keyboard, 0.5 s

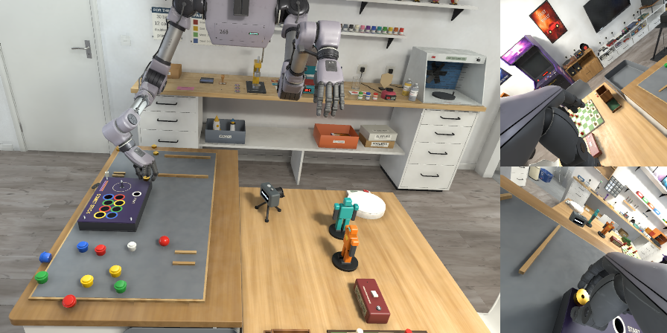R -367 773 1255, -1 100 -1, 98 1 -17, 30, tips 15 25 125, 22 70 126, 5 70 125, -11 41 66, -27 38 59. L 238 361 1064, 0 100 0, -1 0 100, 96, tips 15 12 123, 26 -105 124, 5 -106 125, -16 -106 122, -40 -102 103. Base. Camera 1723, 3 48 87, 100 -7 0

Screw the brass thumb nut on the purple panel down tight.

R> s1 q50
